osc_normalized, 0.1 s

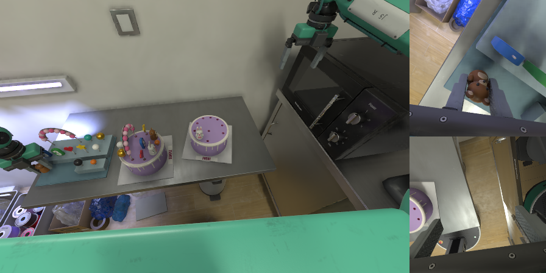R 653 -378 349, 0 1 -100, 0 -100 -1, 110. L 463 642 43, 0 0 -100, 49 -87 -1, 31. Base. Camera 130 -4 633, 61 -4 -79, -7 -100 0

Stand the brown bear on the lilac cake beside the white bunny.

[0.000, 0.000, 0.000, 0.000, 0.000, 0.000, -1.00, -0.002, 0.004, 0.148, 0.000, 0.000, 0.000, 0.50, 0.000, 0.000, 0.000]
